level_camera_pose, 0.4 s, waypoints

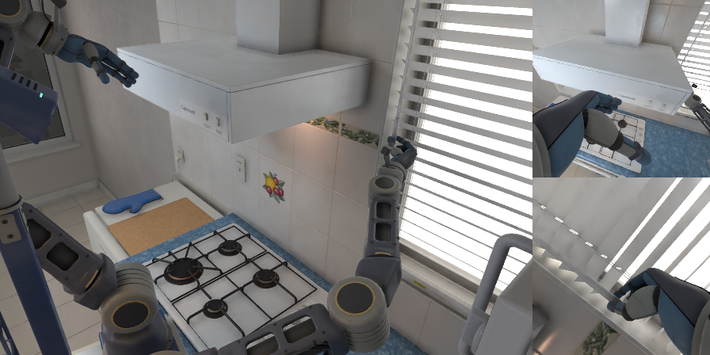R 353 393 962, -17 -26 95, 98 0 17, 0, tips 13 30 104, 14 49 105, 5 37 58, -9 34 52. L -295 183 772, 71 65 -27, -21 -17 -96, 81, tips 13 10 103, 18 -89 104, 3 -89 105, -11 -90 102. Camera 1041, 0 47 88, 100 -1 0
R588598491483474595598500517000t500500500i500500500m500500500r500500500 L426546443571565473479483404081t500500500i500500500m500500500r500500500

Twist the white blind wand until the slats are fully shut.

R588598491529474592596500470000t503528485i505471484m500500497r500500498 L426546443572564473479483404081
